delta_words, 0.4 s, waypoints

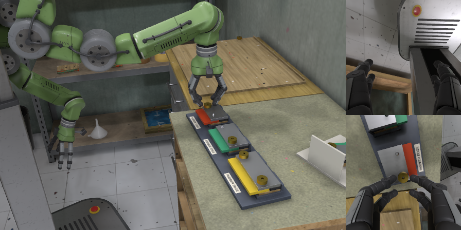R 79 538 1011, 0 100 0, -100 0 -4, 27, tips 19 -21 146, 18 22 146, -18 21 146, -18 -21 146. L -525 913 1255, -36 91 -22, 53 0 -85, 126, tips 18 74 147, 18 -74 147, -18 -74 147, -18 74 147. Base. Camera 1465, -3 50 86, 100 5 0

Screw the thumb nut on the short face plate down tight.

R left 13 near 7 ccw 50 open 1t500500500i500500500m500500500r500500500 L right 0 B500500500
